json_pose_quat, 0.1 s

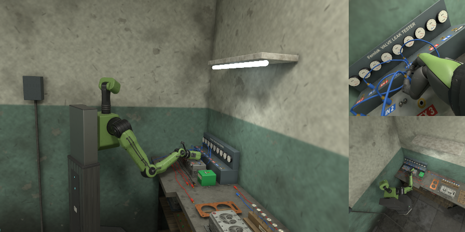R 702 -307 908, 83 40 -38, 44 -90 1, 1, tips 18 35 106, 19 57 109, 6 46 62, -10 44 55. Base. Camera -682 -1425 1513, 69 71 -16, 72 -69 5
{"arm": {"position": [0.702, -0.307, 0.908], "rotation": [0.122, -0.809, -0.188, -0.543], "gripper": 0.001, "thumb": [0.018, 0.035, 0.106], "index": [0.019, 0.057, 0.109], "middle": [0.006, 0.046, 0.062], "ring": [-0.010, 0.044, 0.055]}, "base": [0.000, 0.000, 0.000]}

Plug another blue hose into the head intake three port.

{"arm": {"position": [0.700, -0.308, 0.902], "rotation": [0.114, -0.829, -0.188, -0.515], "gripper": 0.000, "thumb": [0.021, 0.060, 0.089], "index": [0.025, 0.031, 0.088]}}
